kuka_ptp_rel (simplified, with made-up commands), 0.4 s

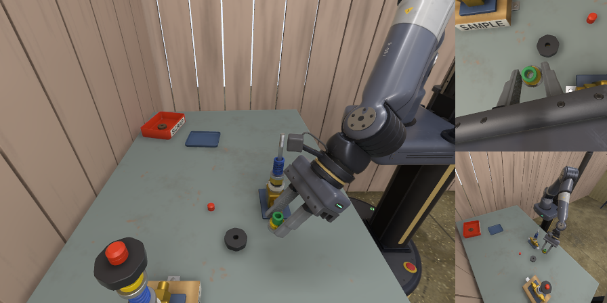R joints -53 52 82 -61 27 90, 490 433 95, 61 17 -77, 26 -97 0, 33. Torso joints 517. Base. Camera 567 712 444, 4 -83 -56, -100 -2 -3

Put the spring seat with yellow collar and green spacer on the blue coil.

PTP_REL {A1 1.58, A2 -9.89, A3 4.97, A4 7.46, A5 2.86, A6 -8.22}
GRIP(0.0)
